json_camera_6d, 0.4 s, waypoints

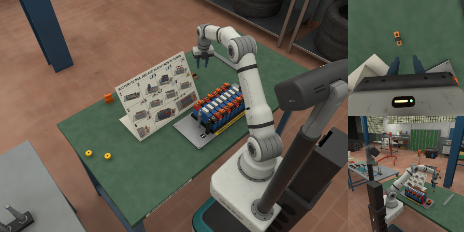R 161 -292 1563, 1 65 76, 99 -13 10, 36. Base. Camera 1117, -1 -65 -76
{"arm": {"position": [0.161, -0.292, 1.563], "rotation": [-0.160, -0.747, 0.645, 0.987, -0.127, 0.098], "gripper": 0.036}, "base": [0.000, 0.000, 0.000]}

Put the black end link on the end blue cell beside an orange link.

{"arm": {"position": [0.127, -0.286, 1.629], "rotation": [-0.319, -0.720, 0.616, 0.948, -0.249, 0.200], "gripper": 0.036}, "base": [0.000, 0.000, 0.000]}
